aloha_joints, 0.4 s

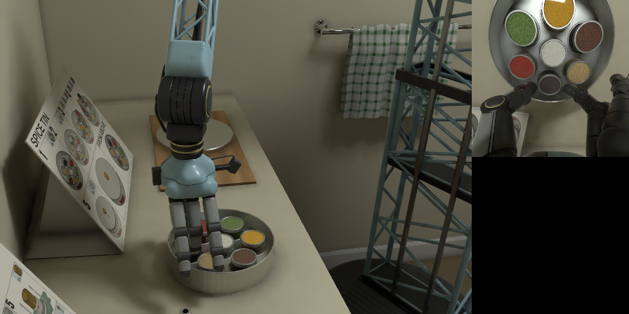R joints 30 81 38 87 -71 37 -23, 758 -27 70, 2 4 -100, 39 92 4, 50, tips 0 -38 176, 30 113 166, 0 35 178, -30 114 166. Torso joints 863. Camera 1235 704 711, -55 -69 -47, -78 62 2
[0.516, 1.421, 0.662, 1.517, -1.246, 0.646, -0.406, 0.33, 0.000, -0.038, 0.176, 0.030, 0.113, 0.166, 0.000, 0.035, 0.178, -0.030, 0.114, 0.166, 0.863]

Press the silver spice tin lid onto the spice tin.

[0.604, 1.304, 0.663, 1.656, -1.226, 0.633, -0.427, 0.34, 0.000, -0.038, 0.176, 0.030, 0.123, 0.159, 0.000, 0.037, 0.178, -0.030, 0.123, 0.159, 0.864]
